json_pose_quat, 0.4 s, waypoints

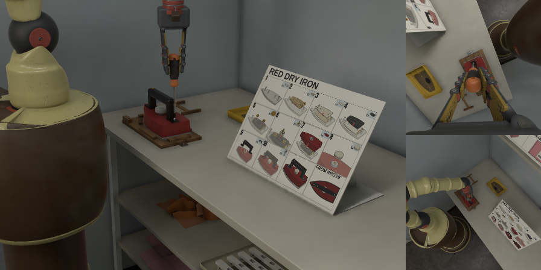R 435 -92 245, 0 0 -100, -84 54 0, 31. Base. Camera -667 -1412 701, 63 68 -37, 74 -68 1
{"arm": {"position": [0.435, -0.092, 0.245], "rotation": [0.001, 0.482, -0.876, 0.002], "gripper": 0.031}, "base": [0.000, 0.000, 0.000]}

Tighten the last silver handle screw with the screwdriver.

{"arm": {"position": [0.434, -0.092, 0.240], "rotation": [0.001, 0.765, -0.644, 0.001], "gripper": 0.022}}
